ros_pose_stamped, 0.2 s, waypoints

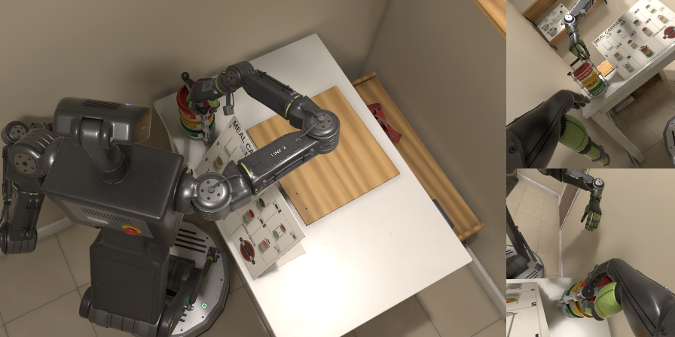R 393 -85 228, 0 0 -100, -13 99 0, 28, tips 15 26 124, 24 68 125, 6 69 126, -10 42 56, -22 41 51. L 233 252 144, 21 -31 -93, -55 75 -37, 96, tips 15 12 123, 21 -106 124, 4 -106 125, -13 -107 122, -28 -104 102. Base. Camera -356 -372 1650, 39 6 -92, 24 -97 4
right_pose: {position: {x: 0.3929, y: -0.0853, z: 0.2279}, orientation: {x: 0.067, y: -0.998, z: -0.002, w: 0.002}}
right_gripper: {position: 0.0278}
right_thumb: {thumb_x: 0.0147, thumb_y: 0.0258, thumb_z: 0.1237}
right_index: {index_x: 0.0240, index_y: 0.0676, index_z: 0.1249}
right_middle: {middle_x: 0.0059, middle_y: 0.0695, middle_z: 0.1256}
right_ring: {ring_x: -0.0101, ring_y: 0.0425, ring_z: 0.0560}
right_little: {little_x: -0.0218, little_y: 0.0414, little_z: 0.0509}
left_pose: {position: {x: 0.2333, y: 0.2515, z: 0.1438}, orientation: {x: -0.303, y: 0.934, z: -0.182, w: 0.055}}
left_gripper: {position: 0.0960}
left_thumb: {thumb_x: 0.0151, thumb_y: 0.0120, thumb_z: 0.1231}
left_index: {index_x: 0.0211, index_y: -0.1057, index_z: 0.1242}
left_middle: {middle_x: 0.0040, middle_y: -0.1062, middle_z: 0.1253}
left_ring: {ring_x: -0.0125, ring_y: -0.1069, ring_z: 0.1215}
left_little: {little_x: -0.0281, little_y: -0.1044, little_z: 0.1022}
base: {forward: 0.0000, left: 0.0000, turn_left: 0.000}

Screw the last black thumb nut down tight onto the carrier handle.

right_pose: {position: {x: 0.3925, y: -0.0850, z: 0.2279}, orientation: {x: 0.252, y: -0.968, z: -0.002, w: 0.002}}
right_gripper: {position: 0.0306}
right_thumb: {thumb_x: 0.0146, thumb_y: 0.0237, thumb_z: 0.1247}
right_index: {index_x: 0.0240, index_y: 0.0696, index_z: 0.1259}
right_middle: {middle_x: 0.0059, middle_y: 0.0697, middle_z: 0.1256}
right_ring: {ring_x: -0.0101, ring_y: 0.0404, ring_z: 0.0620}
right_little: {little_x: -0.0219, little_y: 0.0402, little_z: 0.0552}
left_pose: {position: {x: 0.2330, y: 0.2515, z: 0.1439}, orientation: {x: -0.303, y: 0.933, z: -0.186, w: 0.053}}
base: {forward: -0.0002, left: 0.0001, turn_left: 0.000}
